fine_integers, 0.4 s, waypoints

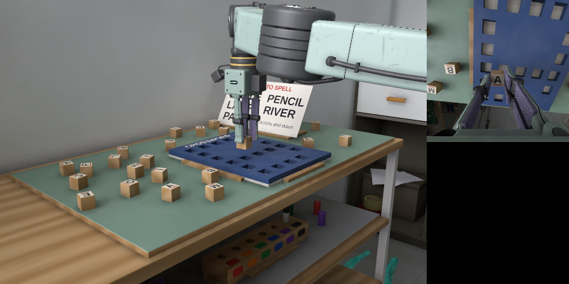R 828 155 94, 0 0 -100, 52 -86 0, 25. Base. Camera -27 574 335, 89 -36 -27, -37 -93 -1
82810,15498,9364,-30259,-8425,76,2486,0,0,0

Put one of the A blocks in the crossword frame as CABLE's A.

83712,14407,7174,-30738,-6500,37,1554,-1,0,1
